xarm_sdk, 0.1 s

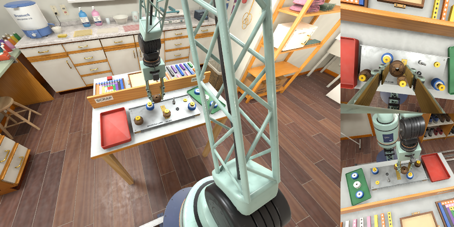R 687 55 124, 0 -2 -100, 0 -100 2, 57. Camera 53 184 707, 61 -22 -76, -33 -94 0
arm.set_servo_cartesian([687.0, 55.0, 123.7, 179.0, -0.1, 0.0])
arm.set_gripper_position(273)

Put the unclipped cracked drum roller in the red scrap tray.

arm.set_servo_cartesian([678.3, 110.2, 122.6, 180.1, 0.2, 0.1])
arm.set_gripper_position(201)
